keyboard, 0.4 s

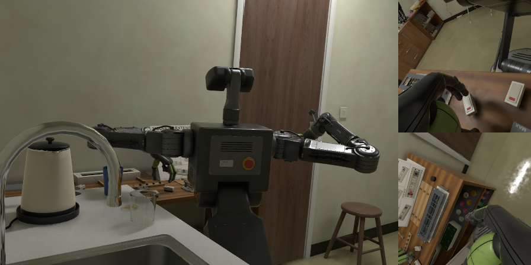R 404 291 1755, -95 29 -7, 20 80 56, 96, tips 15 -12 123, 21 106 124, 4 106 125, -13 107 122, -28 104 102. L -141 475 1762, 0 100 -1, -97 0 22, 58, tips 15 -10 124, 23 -83 125, 6 -83 125, -10 -41 66, -21 -39 59. Base. Camera 534, 1 14 99, 100 -6 0

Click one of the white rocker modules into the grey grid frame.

R> d1 L> d27 f8 w1 e2 x1
